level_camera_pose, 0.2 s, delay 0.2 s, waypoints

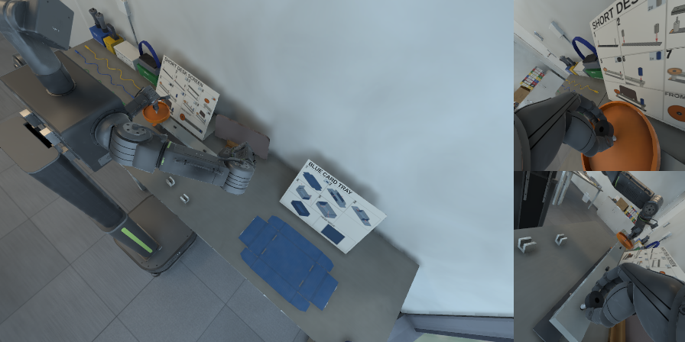R -32 1082 623, 0 100 0, -84 0 54, 23, tips 13 20 104, 20 54 106, 5 55 105, -9 36 47, -18 35 43. L -417 1082 944, 1 100 0, 45 -1 -89, 22, tips 13 -20 104, 20 -54 105, 5 -55 105, -8 -37 47, -19 -35 43. Base. Camera 1251, 10 87 47, 99 -12 0
R492770406500600500416500554023t500500500i500500500m500500500r500500500l500500500 L396770486501600500545499411022t500500500i500500500m500500500r500500500l500500500 B500500500

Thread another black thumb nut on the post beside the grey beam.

R492774406499600499416500555008t501516496i499492498m500494497l501499501 L395774485501600500545499411007t503474491i498514495m500512495r500501500
